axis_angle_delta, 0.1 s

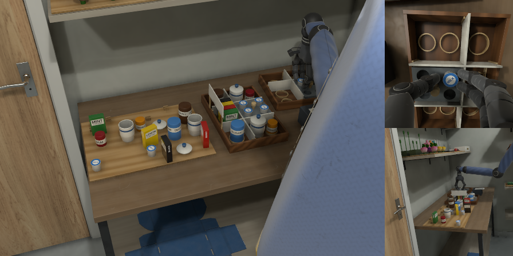R 535 -949 73, 1 -1 -100, 72 -69 2, 38, tips 0 -32 176, 15 29 177, -15 29 177. Base. Camera 2 521 1021, 48 -62 -63, -80 -60 -2

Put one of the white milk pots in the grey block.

position: 0.0 0.0 0.2; gripper: 4.3; thumb: 0.0 0.1 0.0; index: 0.0 0.8 0.2; middle: 0.0 0.5 0.1
base: 0.0 0.0 0.0
